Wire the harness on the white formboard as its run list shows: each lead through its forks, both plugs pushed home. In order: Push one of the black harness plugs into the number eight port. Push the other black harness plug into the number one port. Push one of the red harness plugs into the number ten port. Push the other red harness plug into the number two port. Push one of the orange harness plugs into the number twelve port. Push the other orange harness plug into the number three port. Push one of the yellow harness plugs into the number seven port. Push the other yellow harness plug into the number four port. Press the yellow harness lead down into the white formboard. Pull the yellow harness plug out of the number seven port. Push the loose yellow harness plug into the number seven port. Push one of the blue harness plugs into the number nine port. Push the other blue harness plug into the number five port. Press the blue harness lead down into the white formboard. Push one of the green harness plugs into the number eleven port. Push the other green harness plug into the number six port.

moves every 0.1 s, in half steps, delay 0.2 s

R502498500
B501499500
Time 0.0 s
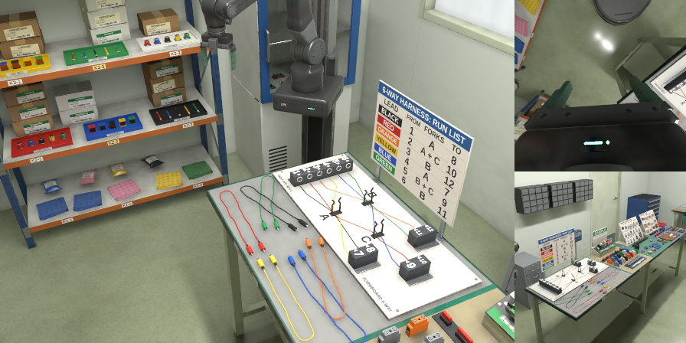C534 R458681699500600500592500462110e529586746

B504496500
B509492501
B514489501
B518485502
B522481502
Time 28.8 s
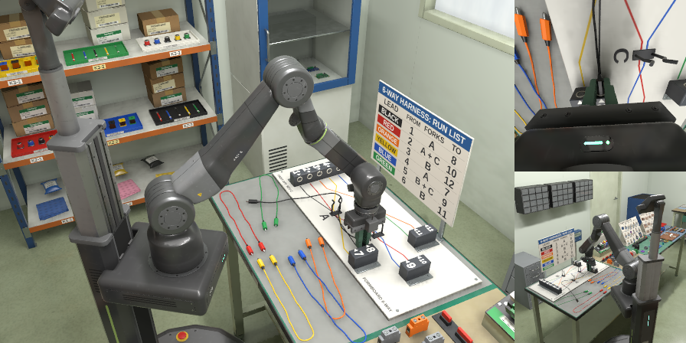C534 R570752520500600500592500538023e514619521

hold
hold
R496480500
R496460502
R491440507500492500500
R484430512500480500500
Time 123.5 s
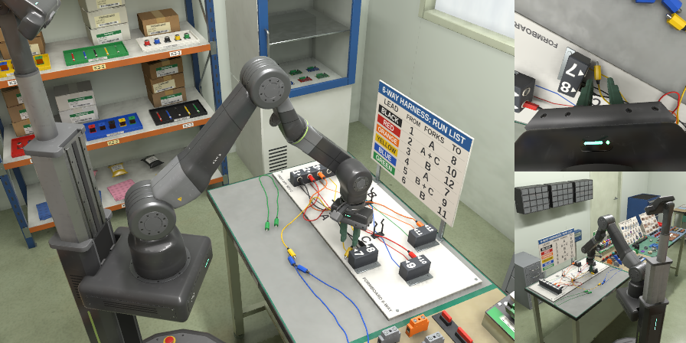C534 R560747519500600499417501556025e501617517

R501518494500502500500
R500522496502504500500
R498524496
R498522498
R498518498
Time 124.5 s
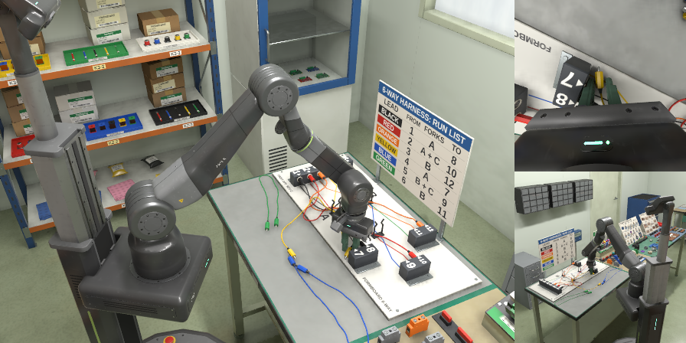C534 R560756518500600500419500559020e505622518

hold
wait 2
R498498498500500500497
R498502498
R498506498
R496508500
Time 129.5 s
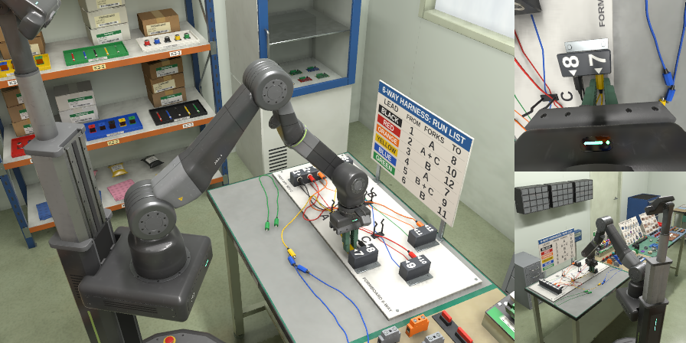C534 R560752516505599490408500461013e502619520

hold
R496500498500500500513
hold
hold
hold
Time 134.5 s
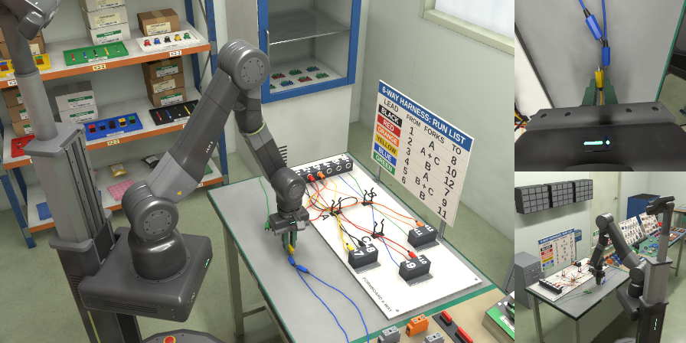C534 R515755528500600500406500467013e485608529

R469476591502578500500
R470482595502584500500
R472484595502586500500
R484488597502586500500
R496490596502584500500
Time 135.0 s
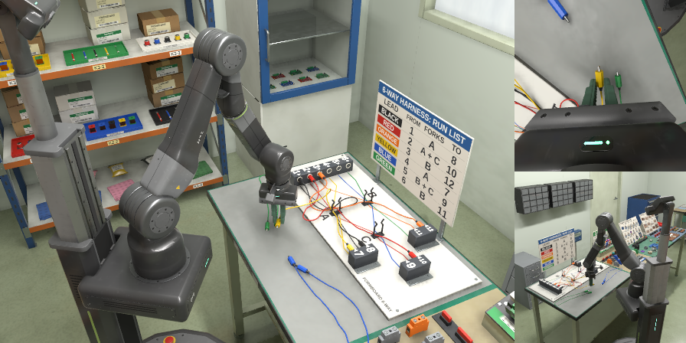C534 R507748552500600500407500536013e472605539

R508492598500584500500
R516494599500586500500
R522496597502586500500
R529494592502586500500
R545496576502584500500
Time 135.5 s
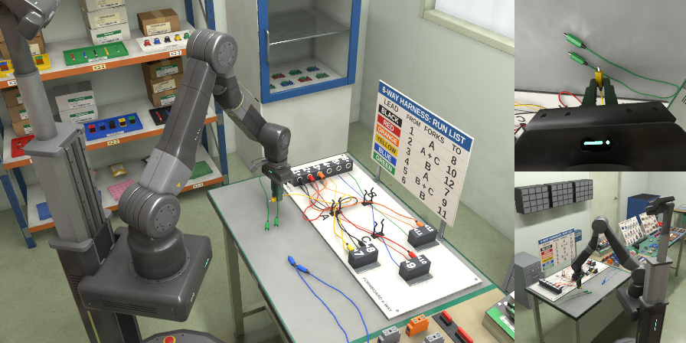C534 R510746579500600500460501592013e468610550

R563496560502584500500
R581496544502586498500
R592498535500586498500
R597498532500584500500
R599498530500584500500
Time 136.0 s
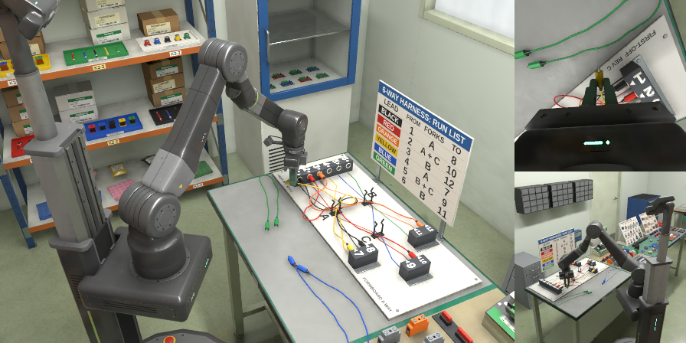C534 R528746595500600500537500593013e477620557

R597498530500582498500
R593498530500576498500
R585500531500558498500
R571504529500538498500
R548516520500520498500
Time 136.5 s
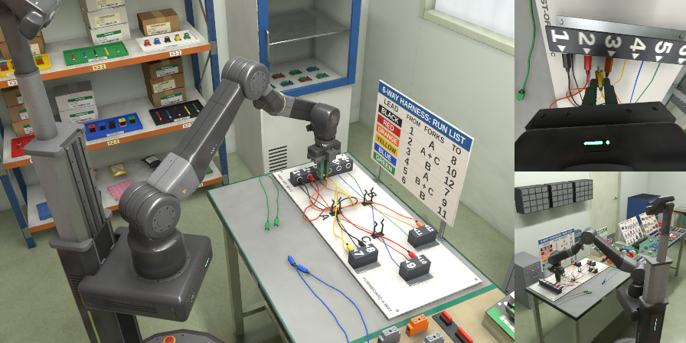C534 R554746603499600499588501547013e490636560

R527524511
R509522507
R502516502
R498508500
hold
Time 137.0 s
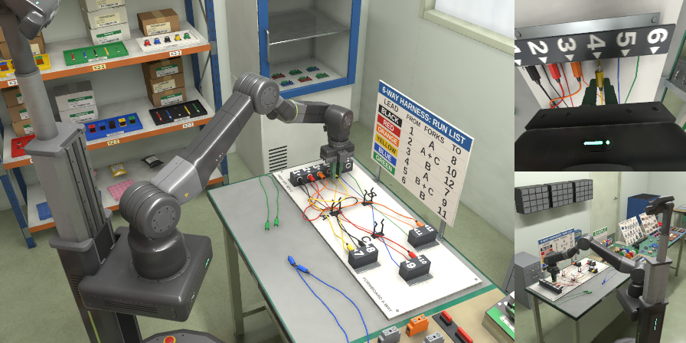C534 R561751607500600499592500539013e494646563

hold
hold
hold
hold
R496496503502500500500
R493496509
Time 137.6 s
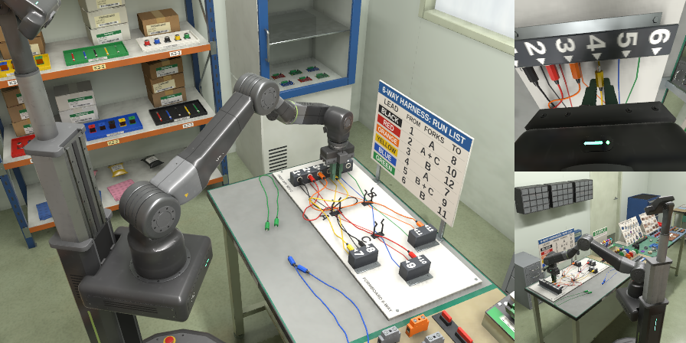C534 R561752607500600499592500539013e494646563

R492496515
R490498517
R490498517
R490498519
R490498519
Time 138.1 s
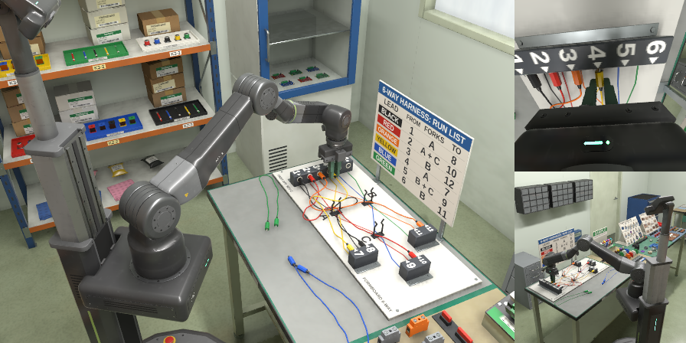C534 R560751610500600500592500539013e493647564

R490498519
R490498517
R493498511
hold
hold
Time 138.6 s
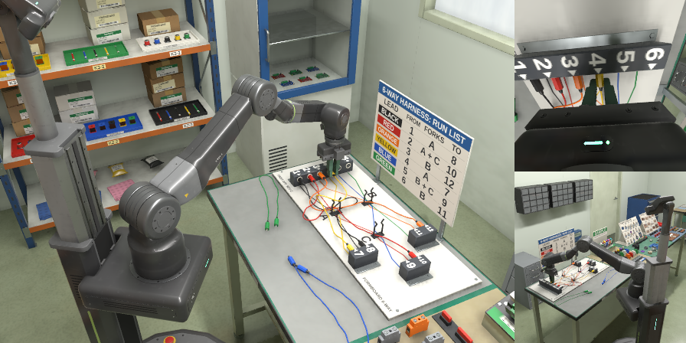C534 R559751612500600499592501539013e493648565

R496498503
R498498496
R498498496
R498498498502500500500
hold
hold
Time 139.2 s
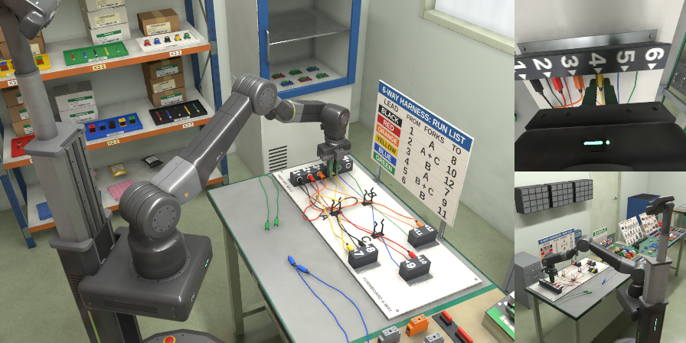C534 R559751612500600500592500539013e493647565

R496498498500500500513
hold
hold
hold
hold
hold
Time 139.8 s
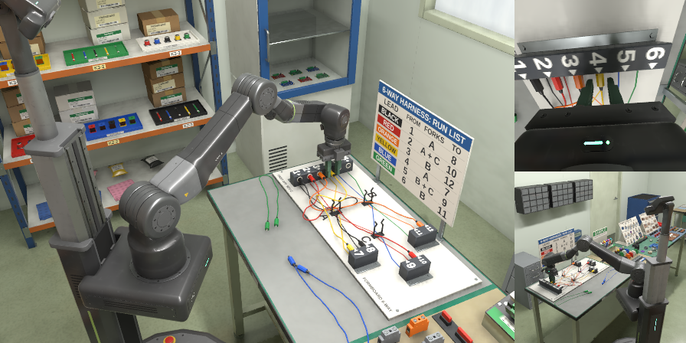C534 R559751611500600500592500539026e493647565

R498482498
R500464496
R501442492502494500500
R501430488502484500500
R500440480500466500500
R501462472498444500500
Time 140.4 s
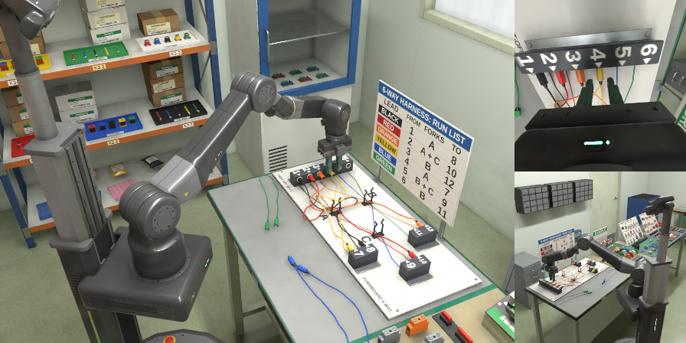C534 R560743611500600501591500542026e492640562

R502482466500428500500
R502492464500420500497
R503496462500416500500
R503496462500416500500
R503496460500416500500
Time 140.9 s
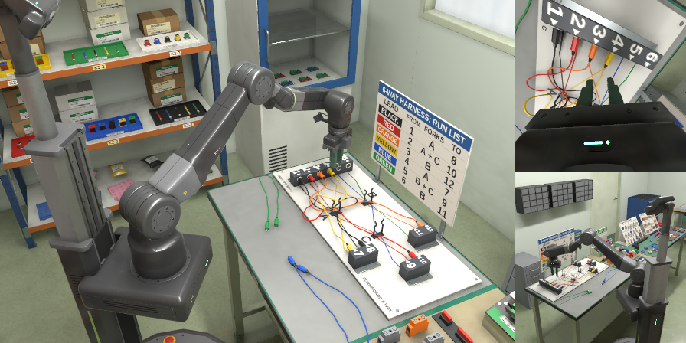C534 R561736603500600500552500586026e492634557

R501494462500416500500
R503494462500416500500
R503496462500414500500
R503496462500414500500
R503496462500416500497
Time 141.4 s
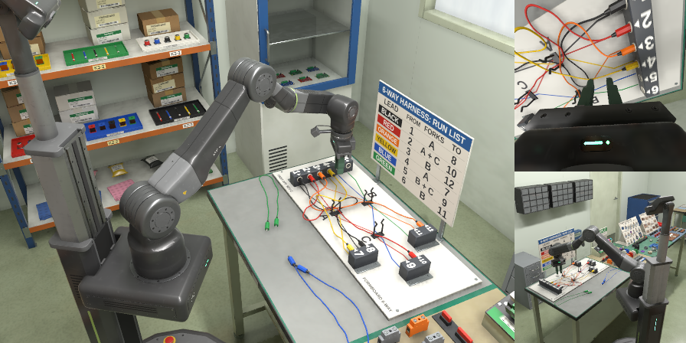C534 R562735593499600501476499597023e493630552

R503496460500418500500
R501498460500420500500
R501506456498436500500
R502514454498454498500
R501516462500474500500
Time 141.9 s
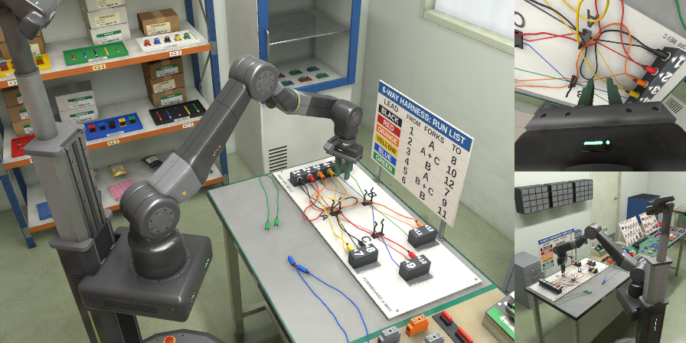C534 R563735582499600500416499554020e494626547

R499514472
R500508484
hold
R496498500500500498500
hold
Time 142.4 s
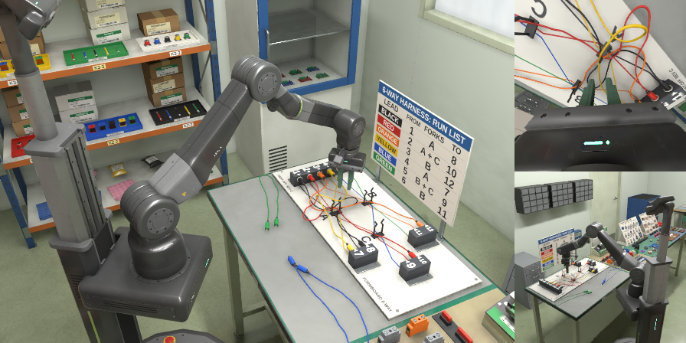C534 R564739575499600500408499539020e495626544

hold
R498502496489500505500
R497508492477500509496
R497516490466502514500
R495520487462502515500
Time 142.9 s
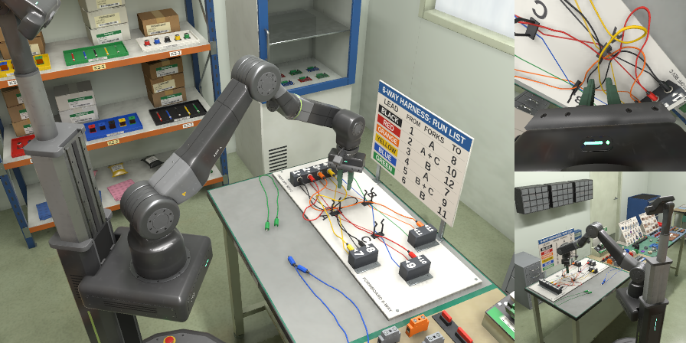C534 R564739574497600494408500539020e496629547

R494528485472502513500
R492532487485500506500
R494528487
R495522491498500500484
R497512494
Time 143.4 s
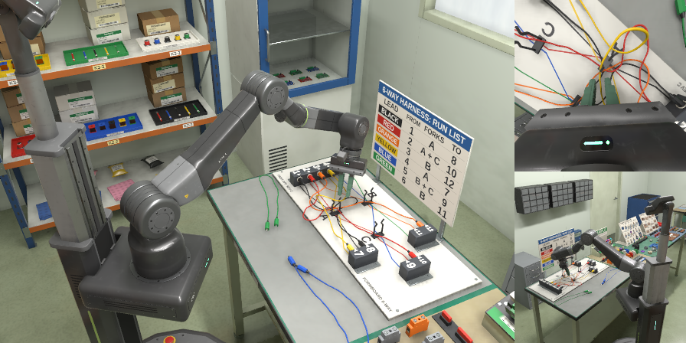C534 R563746572487595471408500540016e500641553

hold
hold
hold
hold
hold
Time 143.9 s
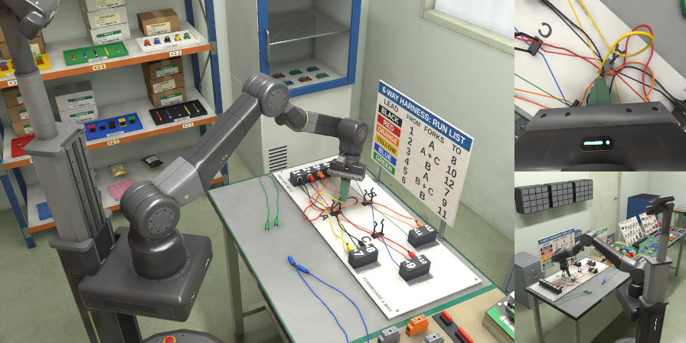C534 R562749571487595471409500540000e501642553

R498494500500500500510
R498492500500500500518
R498490502
R500492502
R500494500
hold
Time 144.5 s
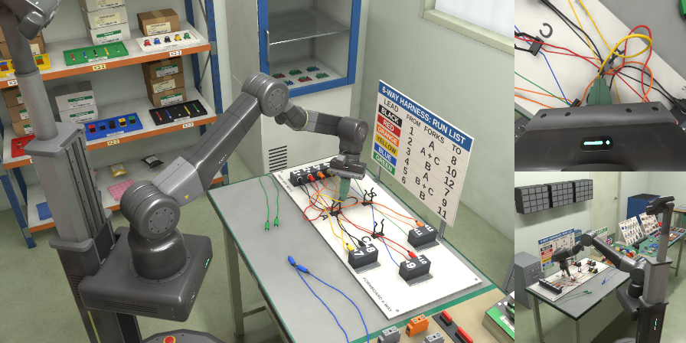C534 R563748571487595471409500540018e500642553

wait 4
R498506498
R498512496
R500516496
R500514496
R498508496
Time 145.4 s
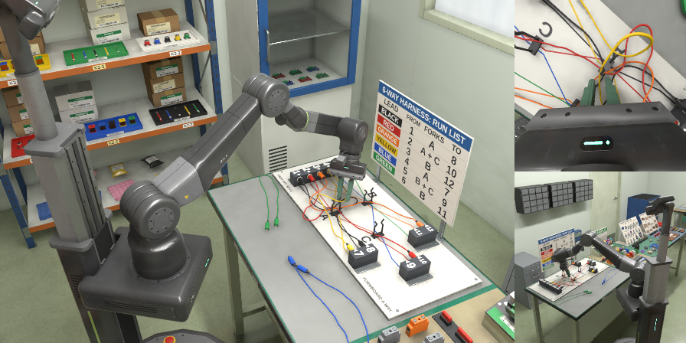C534 R563749571487595471409500540018e501643553

hold
hold
R498498500500500500482
hold
hold
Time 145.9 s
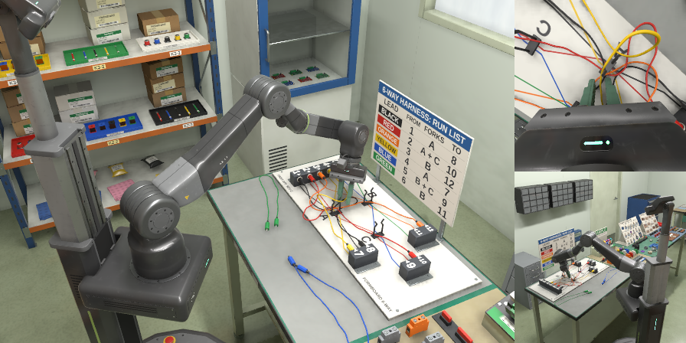C534 R563751571487595471409500540018e502644553

hold
hold
hold
hold
hold
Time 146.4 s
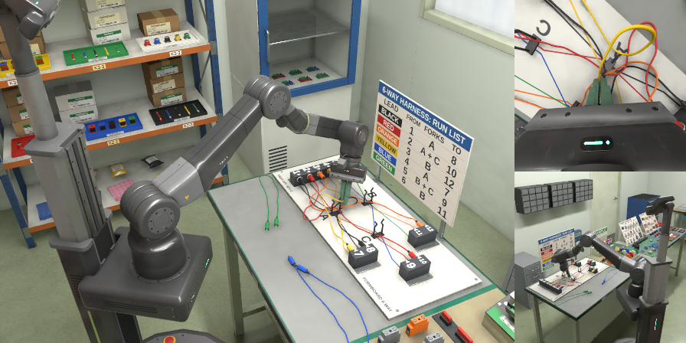C534 R563751571487595471409500540002e502644553

hold
R498488498506500497500
R500476498511500495500
R500464498517496492500
R498458502525490491500
R492456503529480491500
R483464504527468493500
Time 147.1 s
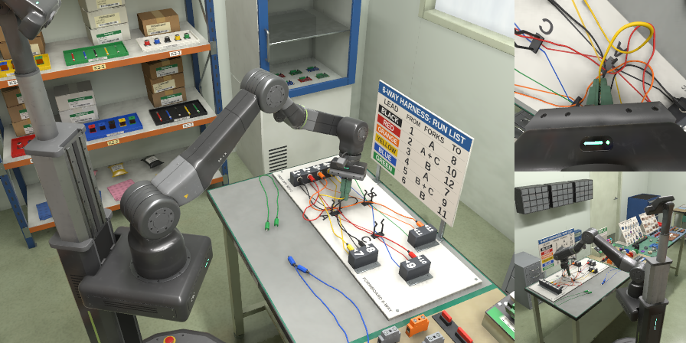C534 R563745571493598483407500537002e499634549

R475480505521456494500
R469494506514448498500
R473510505508458499500
R484524502504472498500
R492536499
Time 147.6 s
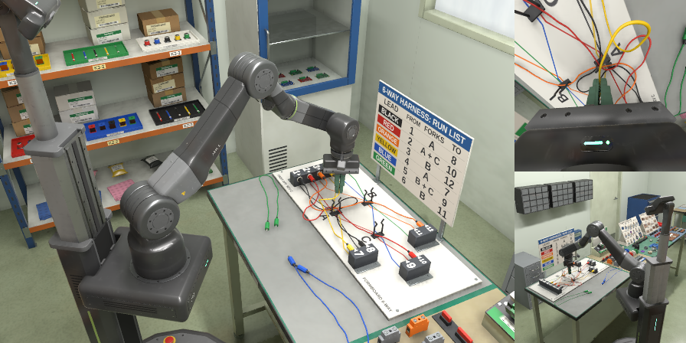C534 R558741572499600499400499500002e493623544

R496540498
R498542498
R498540498
R498532500
R498520500
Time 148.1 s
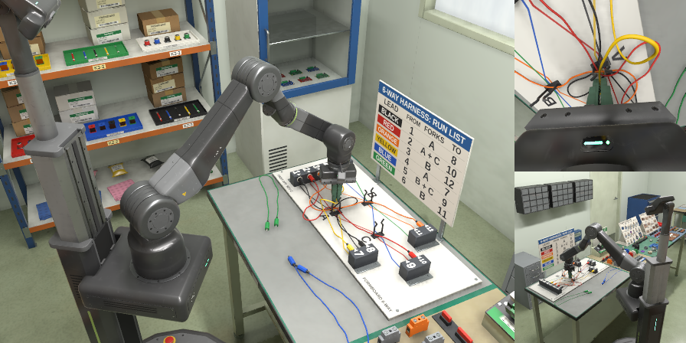C534 R557752572499600499400499495002e496629546

R498510498
hold
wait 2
R498496500500498500511
hold
hold
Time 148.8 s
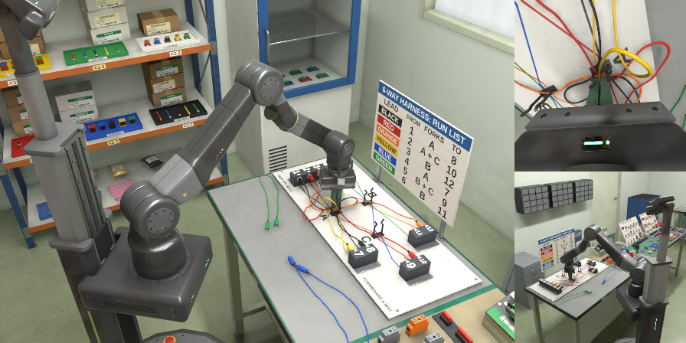C534 R557755572500600500400500495002e497631547

hold
hold
hold
hold
hold
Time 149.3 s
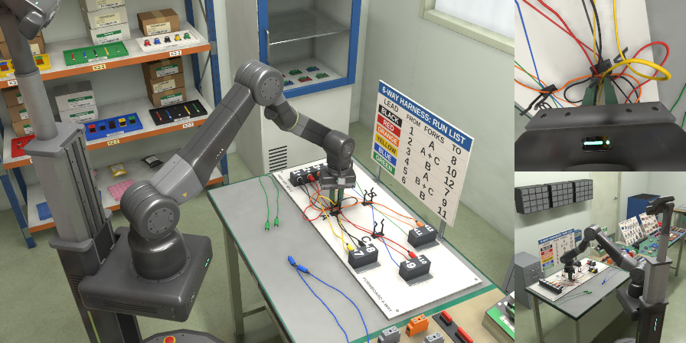C534 R557755572499600499400499494013e497631547

R498498498500500500503
R498496498500500500508
R498494500
R498490500500500498511
R496476500
R496458498
R498436498
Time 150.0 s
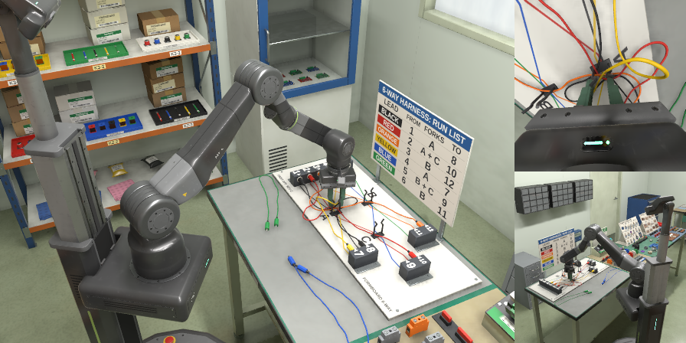C534 R557753573500600499400500494025e496629547

R501420492
R504424468500494500500
R510440439500488502500
R515466407500484502500
R518486383500480500500
